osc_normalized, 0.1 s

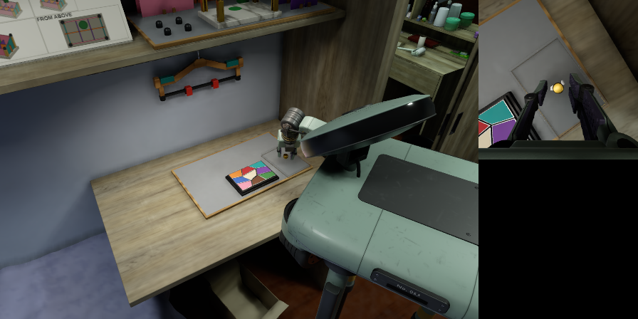R 502 -440 55, 22 -34 -91, -85 -53 0, 39. Base. Camera 41 593 943, 43 -64 -63, -84 -54 -2

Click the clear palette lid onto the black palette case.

[0.001, -0.001, -0.003, 0.000, 0.000, 0.000, 0.80, 0.000, 0.000, 0.000]
